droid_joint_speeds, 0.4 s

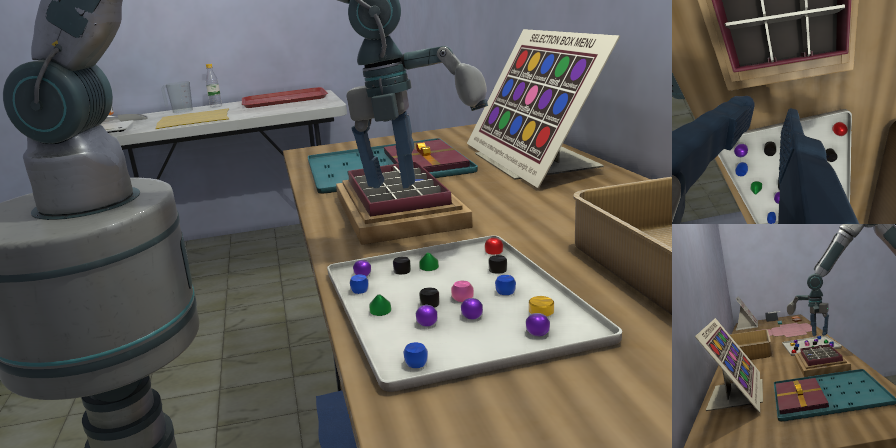R joints 32 29 111 -4 35 105, 473 -291 110, 6 -8 -100, 72 -69 10, 33. Torso joints 157. Base. Camera -7 -1086 376, 39 86 -33, 89 -44 -11

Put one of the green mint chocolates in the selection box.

[0.42, -0.04, 0.09, -0.10, -0.16, 0.24, 0.63, 0.000, 0.000, 0.000, 0.000]
